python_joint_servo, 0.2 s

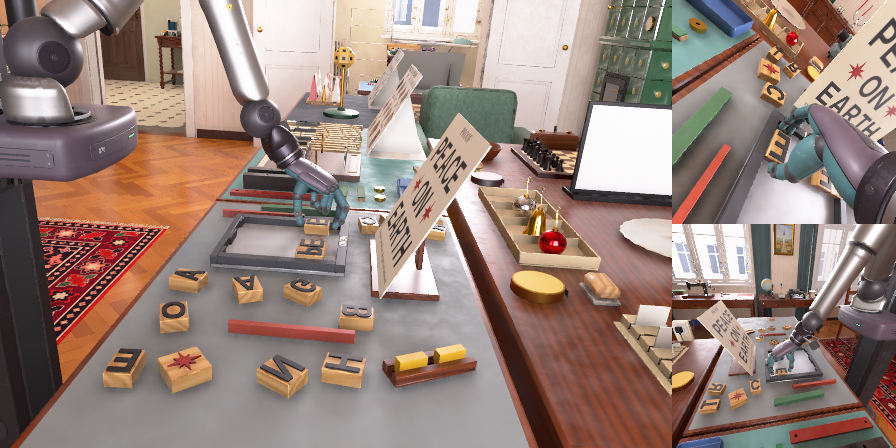R joints -43 52 -26 116 -1 -19 34, 509 143 33, 2 0 -100, 100 0 2, 57, tips 15 11 124, 24 83 126, 6 83 126, -10 41 58, -22 40 53. Torso joints 729. Base. Camera 579 -901 434, -3 93 -36, 100 5 5
arm.servo_j([-0.759, 0.912, -0.446, 2.028, -0.010, -0.326, 0.593])
arm.gripper.move(0.057)
arm.move_thumb(0.015, 0.011, 0.124)
arm.move_index(0.024, 0.083, 0.126)
arm.move_middle(0.006, 0.083, 0.126)
arm.move_ring(-0.010, 0.041, 0.058)
arm.move_little(-0.022, 0.040, 0.053)
torso.move(0.729)
base.move(0.000, 0.000, 0.000)

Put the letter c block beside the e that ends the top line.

arm.servo_j([-0.761, 0.893, -0.449, 2.035, -0.014, -0.315, 0.589])
arm.move_index(0.024, 0.082, 0.126)
arm.move_ring(-0.010, 0.040, 0.062)
arm.move_little(-0.022, 0.039, 0.056)
